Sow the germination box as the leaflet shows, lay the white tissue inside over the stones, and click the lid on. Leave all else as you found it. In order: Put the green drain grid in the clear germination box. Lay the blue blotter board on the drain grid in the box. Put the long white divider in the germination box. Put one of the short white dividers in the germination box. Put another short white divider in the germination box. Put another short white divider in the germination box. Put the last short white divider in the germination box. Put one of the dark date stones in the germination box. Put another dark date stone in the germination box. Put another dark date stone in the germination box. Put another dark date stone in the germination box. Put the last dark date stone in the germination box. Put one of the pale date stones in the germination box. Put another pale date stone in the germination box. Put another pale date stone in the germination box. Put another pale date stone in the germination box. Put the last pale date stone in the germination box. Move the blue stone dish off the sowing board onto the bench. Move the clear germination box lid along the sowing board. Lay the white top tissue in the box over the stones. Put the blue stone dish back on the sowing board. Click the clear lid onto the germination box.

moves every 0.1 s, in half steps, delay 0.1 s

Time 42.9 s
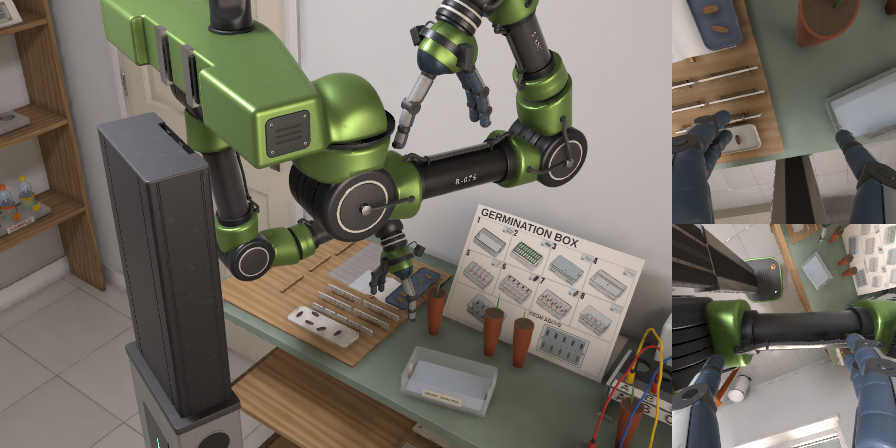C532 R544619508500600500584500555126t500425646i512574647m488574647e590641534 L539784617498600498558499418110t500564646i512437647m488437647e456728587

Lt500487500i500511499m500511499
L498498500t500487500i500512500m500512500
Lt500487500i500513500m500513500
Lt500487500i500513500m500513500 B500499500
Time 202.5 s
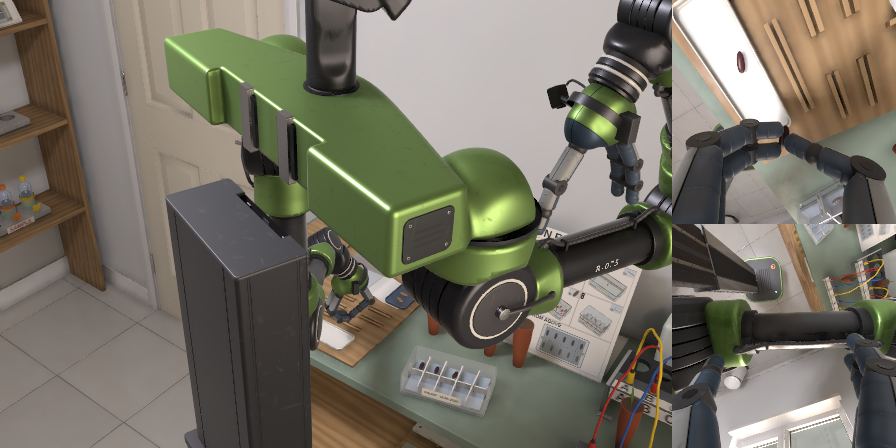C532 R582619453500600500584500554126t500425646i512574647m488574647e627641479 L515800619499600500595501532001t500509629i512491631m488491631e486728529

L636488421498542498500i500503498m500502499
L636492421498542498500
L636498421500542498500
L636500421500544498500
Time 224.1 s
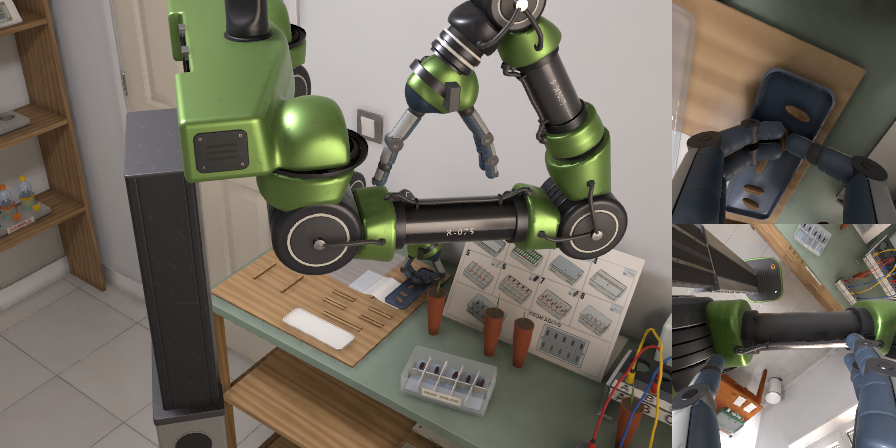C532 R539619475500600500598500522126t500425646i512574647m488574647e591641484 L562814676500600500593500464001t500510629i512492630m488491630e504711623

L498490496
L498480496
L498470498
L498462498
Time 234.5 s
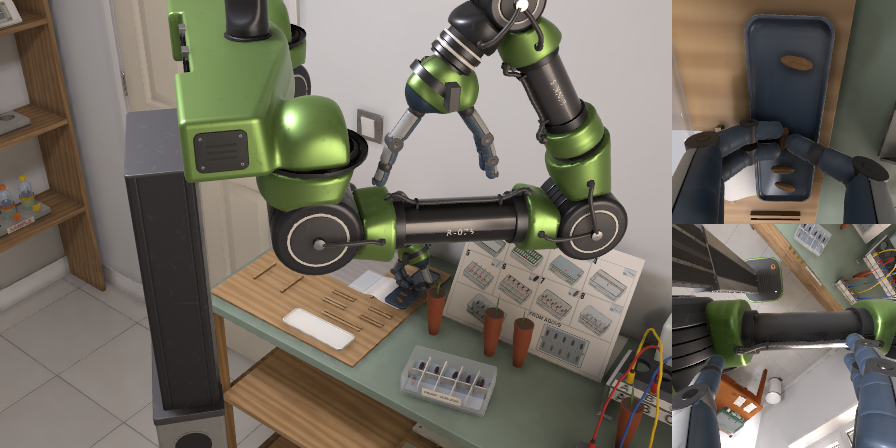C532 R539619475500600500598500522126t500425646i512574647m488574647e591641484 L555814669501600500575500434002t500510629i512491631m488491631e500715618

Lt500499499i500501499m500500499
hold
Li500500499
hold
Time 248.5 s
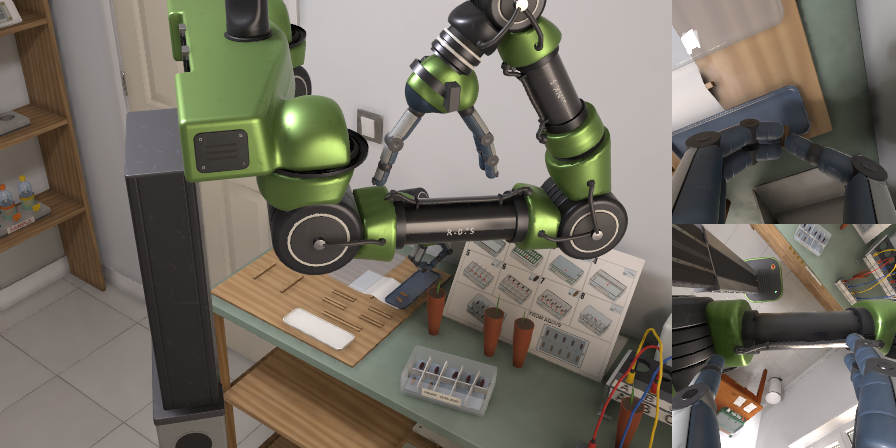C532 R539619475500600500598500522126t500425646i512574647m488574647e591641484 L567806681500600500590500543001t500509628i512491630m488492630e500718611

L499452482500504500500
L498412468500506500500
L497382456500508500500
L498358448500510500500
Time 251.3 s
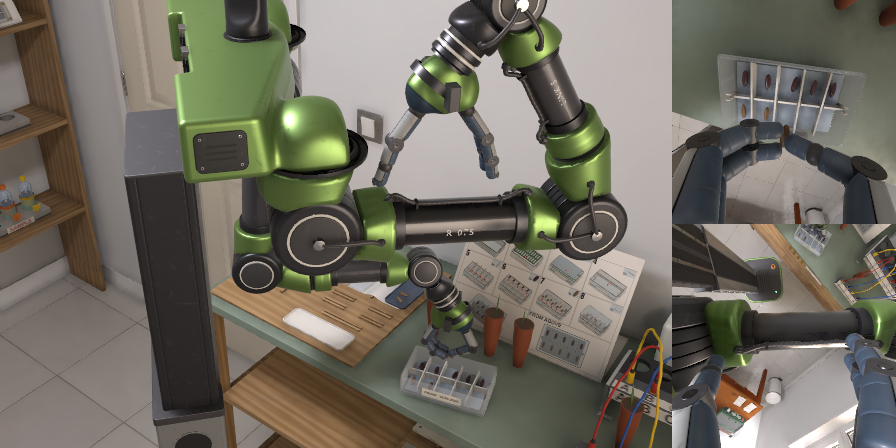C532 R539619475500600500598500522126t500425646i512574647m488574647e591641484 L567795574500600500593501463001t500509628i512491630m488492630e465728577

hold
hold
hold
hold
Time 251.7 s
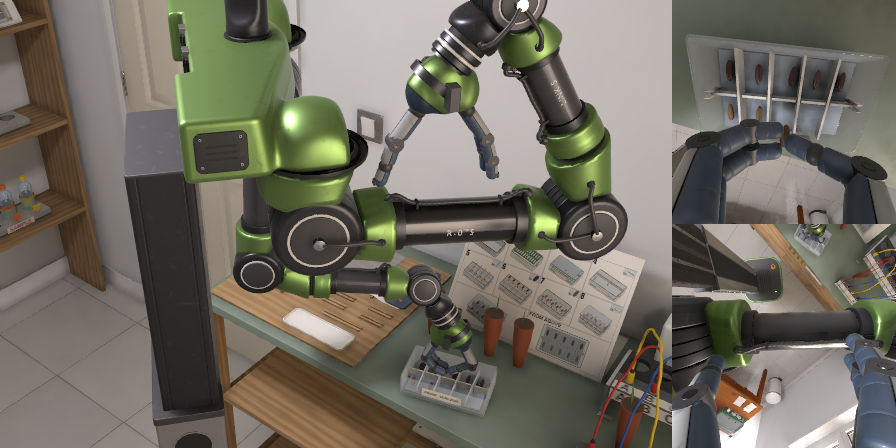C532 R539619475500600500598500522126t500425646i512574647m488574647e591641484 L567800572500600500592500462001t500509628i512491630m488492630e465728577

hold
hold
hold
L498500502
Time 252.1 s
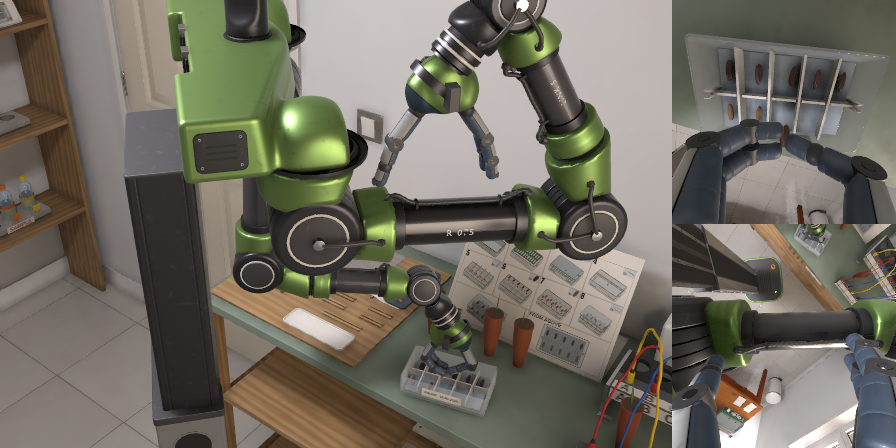C532 R539619475500600500598500522126t500425646i512574647m488574647e591641484 L567800572500600500592500462001t500509628i512491630m488492630e465728577

hold
hold
hold
L496522500
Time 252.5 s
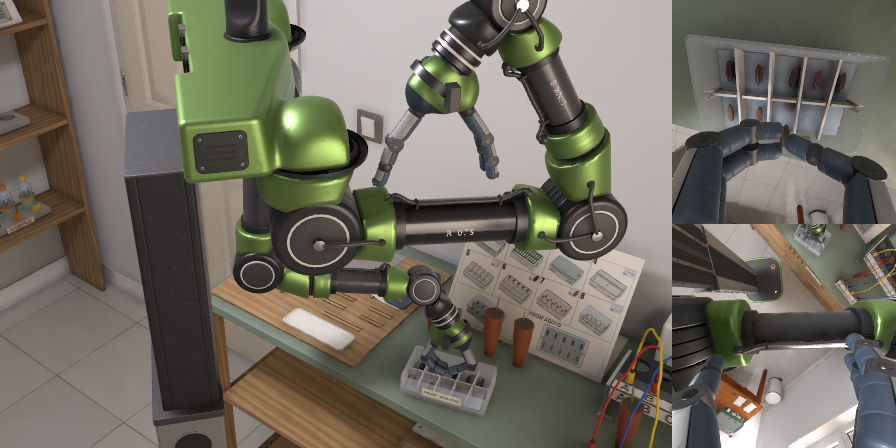C532 R539619475500600500598500522126t500425646i512574647m488574647e591641484 L567800572500600500592500462001t500509628i512491630m488492630e465728577

L496542500
L496556500500502502500
L498550500
L498534502
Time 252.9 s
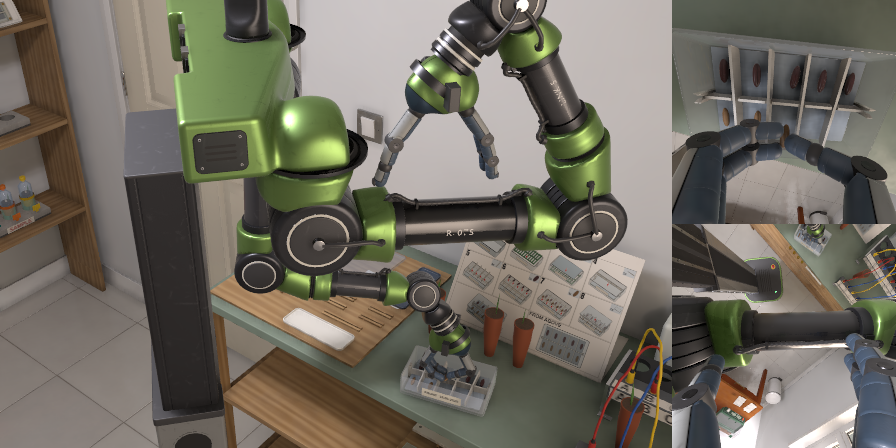C532 R539619475500600500598500522126t500425646i512574647m488574647e591641484 L566806572500600500592500461001t500509628i512491630m488492630e467728577

hold
hold
L498500500500500498500
hold
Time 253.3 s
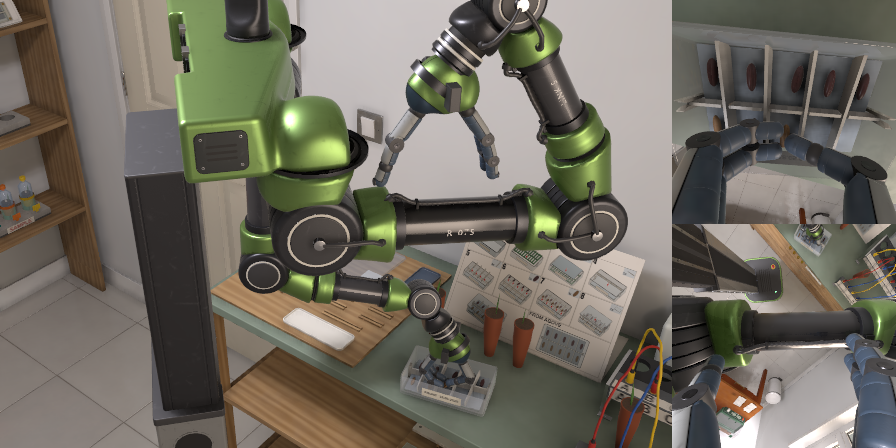C532 R539619475500600500598500522126t500425646i512574647m488574647e591641484 L567810573499600500592501461001t500509628i512491630m488492630e468728577

hold
hold
Lt500500501
Lt500499500i500501500m500501500
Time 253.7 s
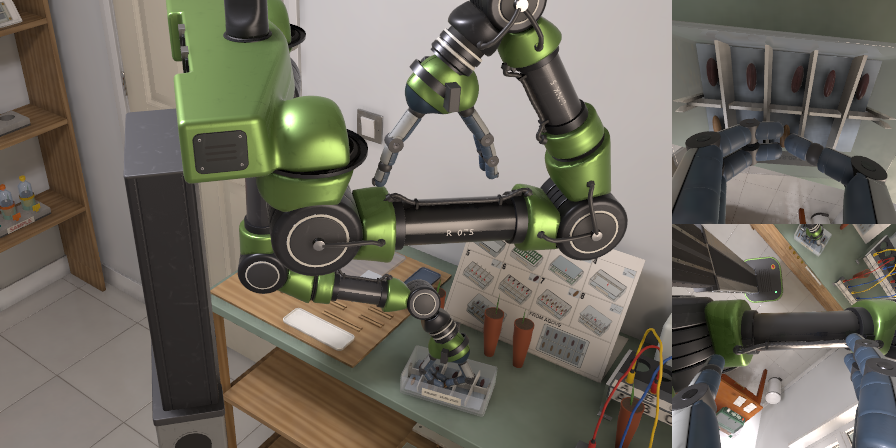C532 R539619475500600500598500522126t500425646i512574647m488574647e591641484 L566810573500600500592500461001t500509628i512491630m488492630e468728577

Lt500502500i500498500m500498500
Lt500503500i500497500m500497500
Lt500505500i500495500m500495500
hold
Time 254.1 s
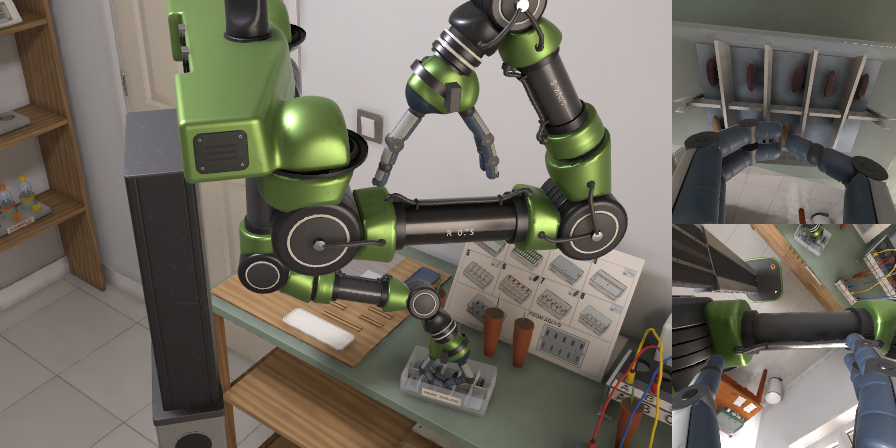C532 R539619475500600500598500522126t500425646i512574647m488574647e591641484 L566810573500600500592500461005t500511629i512489630m488490630e468728577

Lm500497500
hold
L498488500t500501501
L498468500
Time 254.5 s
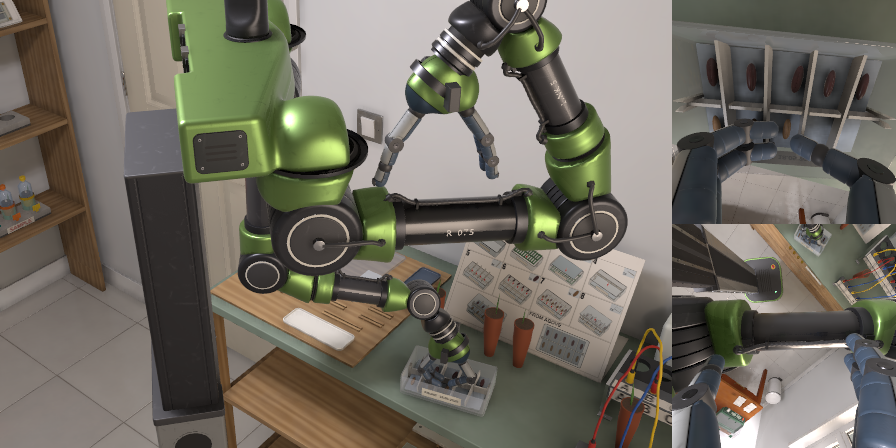C532 R539619475500600500598500522126t500425646i512574647m488574647e591641484 L566810573500600500592500461011t500514629i512486631m488486631e467728577

L483450509500502500500
L456440525500508500500
L421446546500516500500
L395462564500524500500
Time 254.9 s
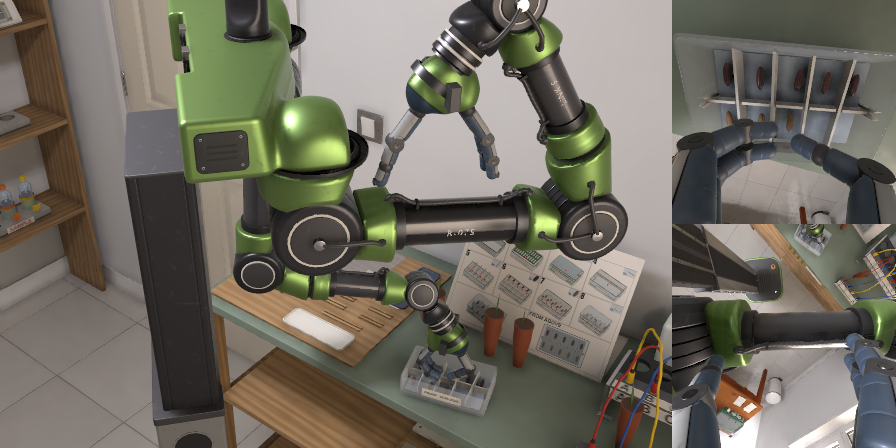C532 R539619475500600500598500522126t500425646i512574647m488574647e591641484 L564803574500600500592500460012t500515630i512486631m488486631e464728577

L380478581500530500500
L379488594500536502500
L390490607500542502500
L405492618500548500500
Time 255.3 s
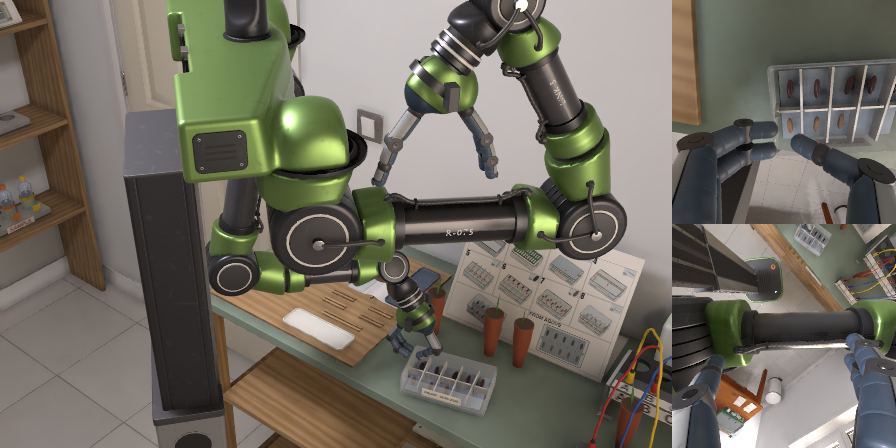C532 R539619475500600500598500522126t500425646i512574647m488574647e591641484 L546798587500600500584500446012t500515630i512486631m488486631e451725570

L420496629500552500500
L433498640500556500500
L445498647500560502500
L456500654500564502500
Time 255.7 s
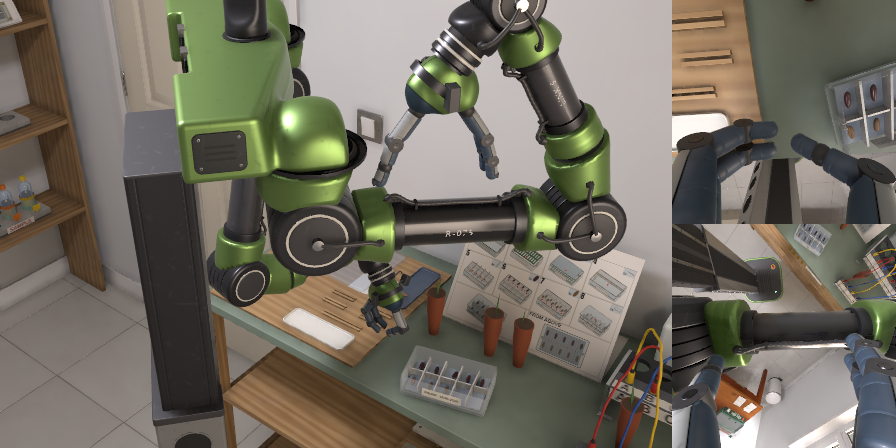C532 R539619475500600500598500522126t500425646i512574647m488574647e591641484 L531797610501600500563499422012t500515630i512486631m488486631e462727564

L472502657504564502500
L490506657510562501500
L516512651514560499500
L541518643514558499500
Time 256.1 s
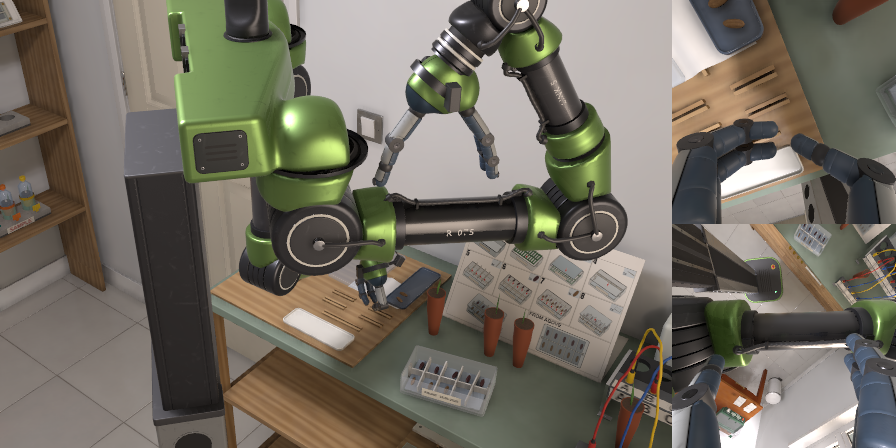C532 R539619475500600500598500522126t500425646i512574647m488574647e591641484 L527798632502600501536500407012t500515630i512486631m488486631e473728576

L566522627506556502500
L584526606494554506500
L587524582489546509500
L575518556490534507500
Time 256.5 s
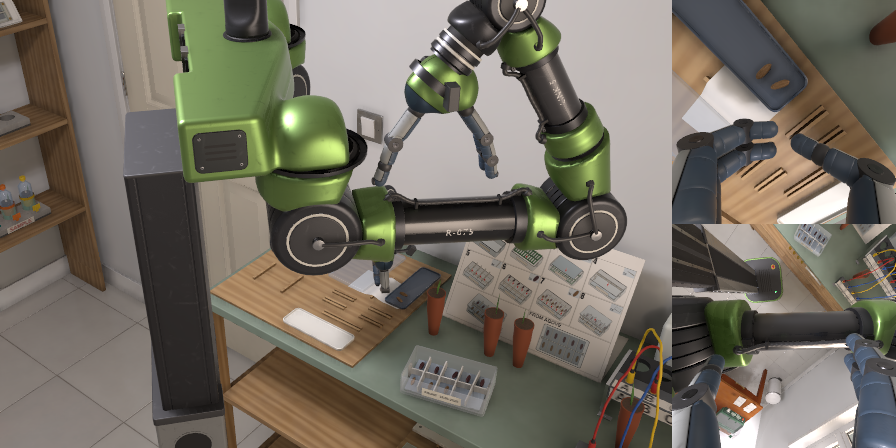C532 R539619475500600500598500522126t500425646i512574647m488574647e591641484 L536802654503600504504504400012t500515630i512486631m488486631e488725599

L551510532496520504500
L525502514
hold
hold
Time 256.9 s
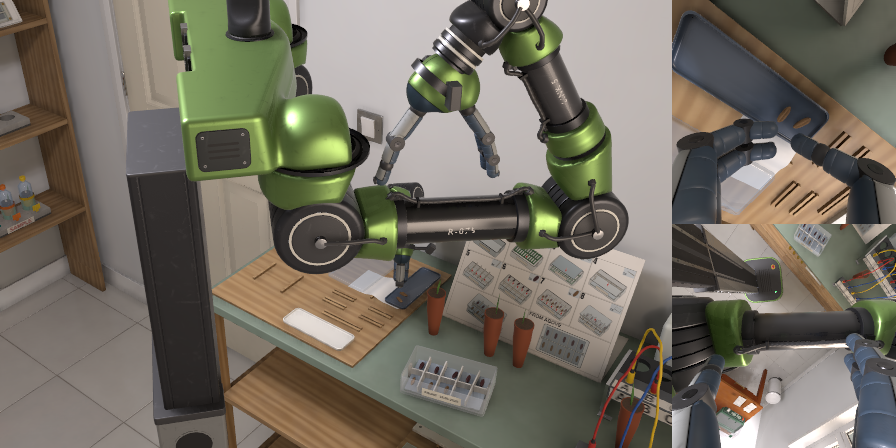C532 R540619476500600500598500522126t500425646i512574647m488574647e591641484 L546805662499600499488499401012t500515630i512486631m488486631e501717614

L498498498
hold
hold
L506512498500502500500t500503500i500497500m500497500
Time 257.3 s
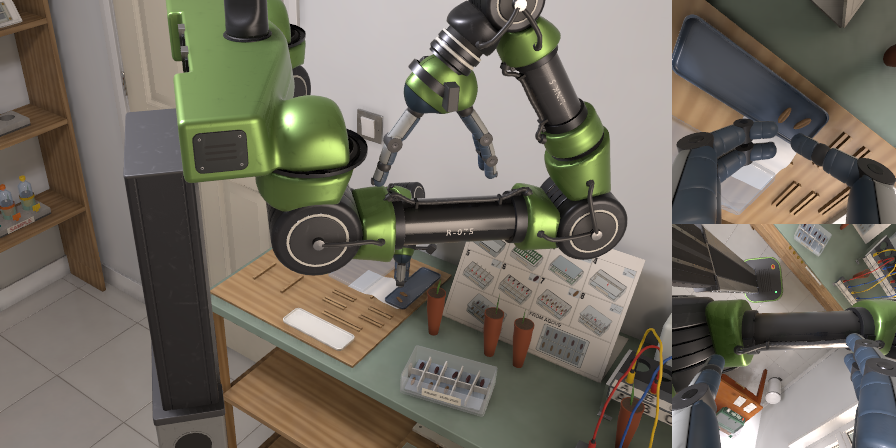C532 R539619475500600500598500522126t500425646i512574647m488574647e591641484 L547805662500600500488500401012t500515630i512486631m488486631e501716615

L510524497500504498500t500504500i500496500m500496500
L514538497
L516544497500504498500
L512542497
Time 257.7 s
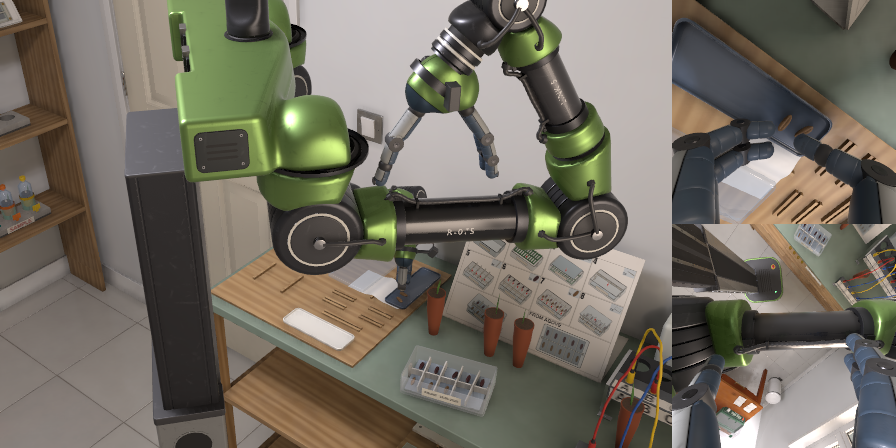C532 R539619475500600500598500522126t500425646i512574647m488574647e591641484 L548808662500600500486500401018t500518630i512483631m488483631e503714617

L506532496
L500518496
hold
hold
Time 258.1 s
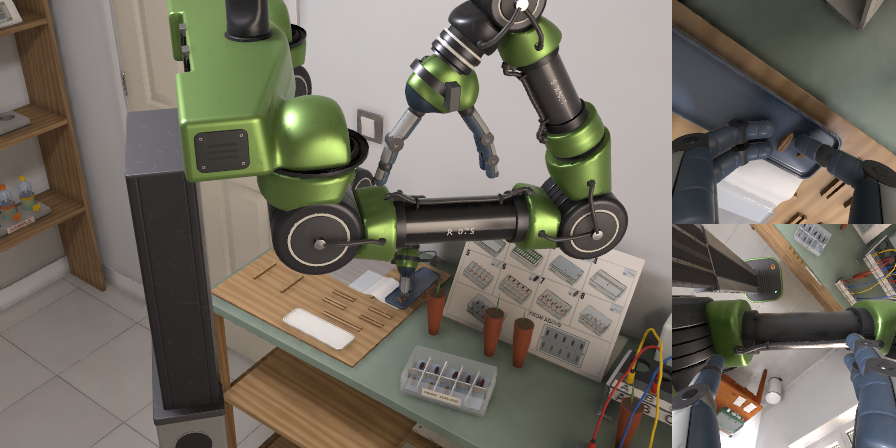C532 R539619475500600500598500522126t500425646i512574647m488574647e591641484 L550814661500600499485499401019t500519629i512482631m488482631e509709623

L498502498502500500500
hold
Lt500502502
Lt500496501i500505500m500505500
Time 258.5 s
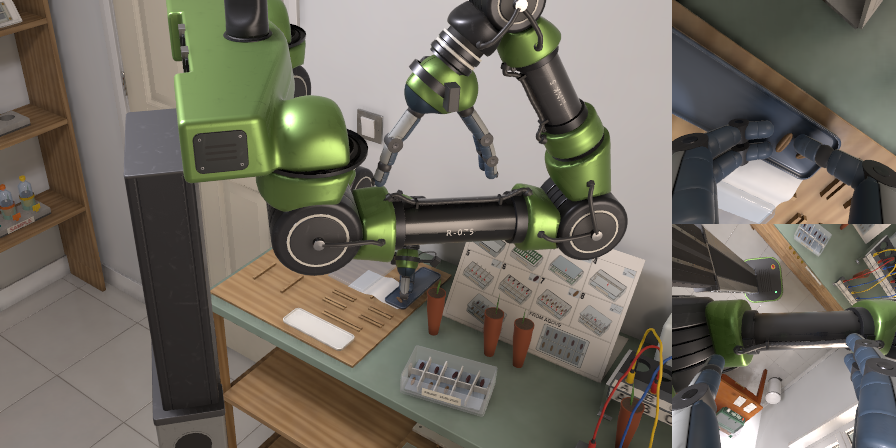C532 R539619475500600500598500522126t500425646i512574647m488574647e591641484 L550815661500600500485500401019t500518628i512482631m488482631e509709623

hold
Li500505500m500505500
Lt500496501i500505500m500505500
Li500505500m500505500
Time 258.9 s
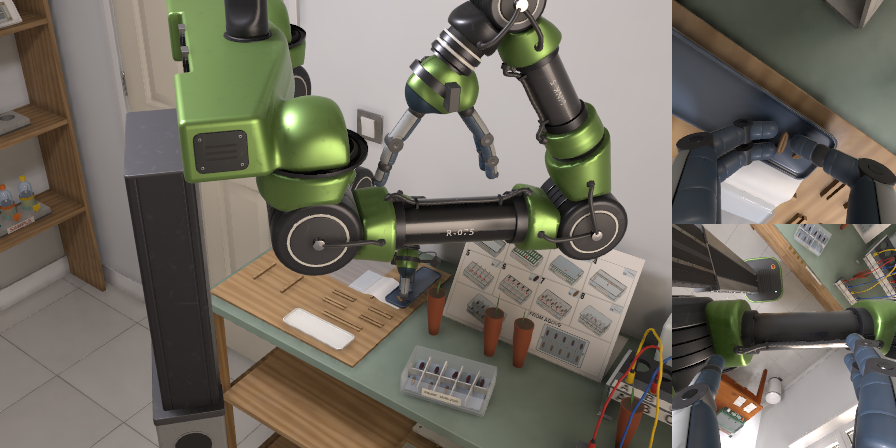C532 R539619475500600500598500522126t500425646i512574647m488574647e591641484 L550815661500600500485500401010t500514628i512486631m488486631e509709623

Lt500497501i500505500m500505500
Lt500497501i500505500m500505500
Lt500501501i500505500m500505500
Lt500501500i500501499m500500499
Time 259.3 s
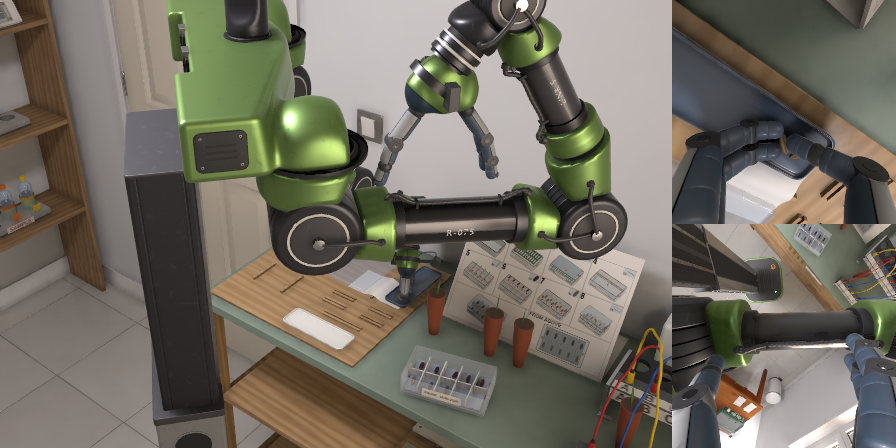C532 R539619475500600500598500522126t500425646i512574647m488574647e591641484 L550815661500600500485500401002t500510628i512491631m488491631e509709623

Lt500500499m500500499
Lt500499500
hold
L498496496
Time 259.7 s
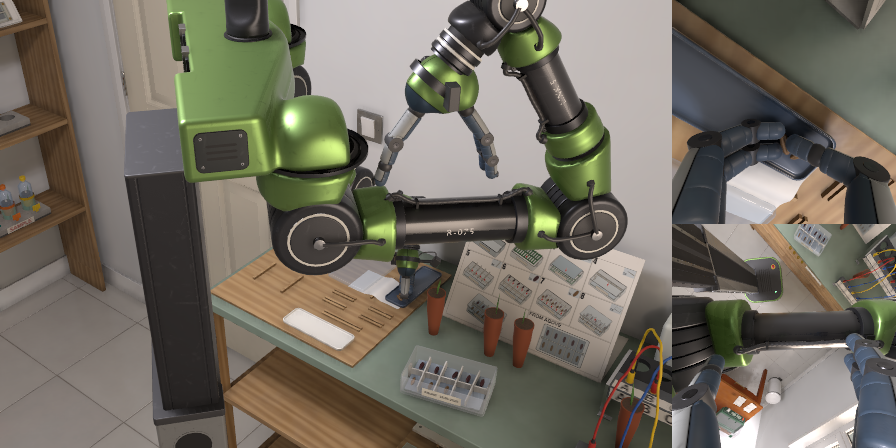C532 R539619475500600500598500522126t500425646i512574647m488574647e591641484 L550815662500600500485500401001t500510628i512492630m488492630e509709623

L498490498
L498482498
L498472498m500501500
L496462496i500501500
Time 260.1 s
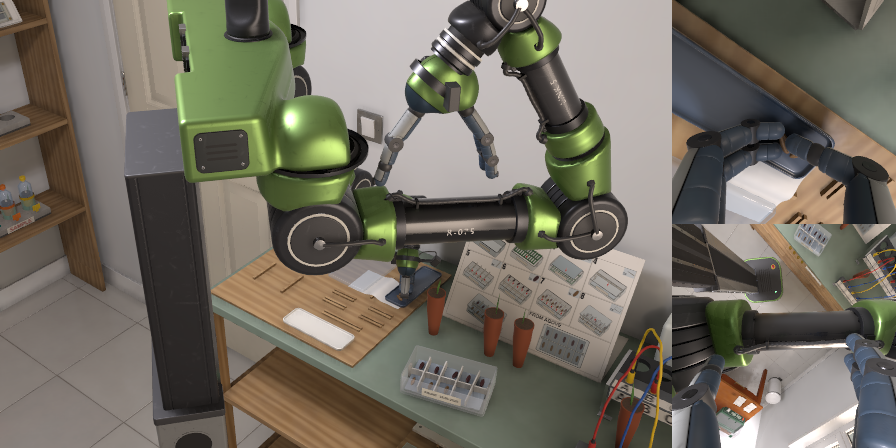C532 R539619475500600500598500522126t500425646i512574647m488574647e591641484 L550814662500600500485500401001t500510628i512492630m488492630e508710622

L496454496
L496460496
L498472496t500499500
hold
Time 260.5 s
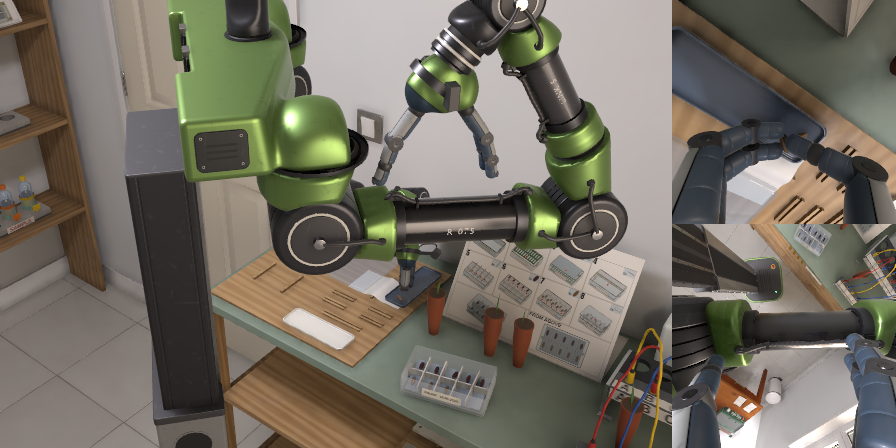C532 R539619475500600500598500522126t500425646i512574647m488574647e591641484 L550807661500600500485500401001t500510628i512492630m488492630e504715616

hold
L498498498i500501500m500502500
hold
Lm500502499
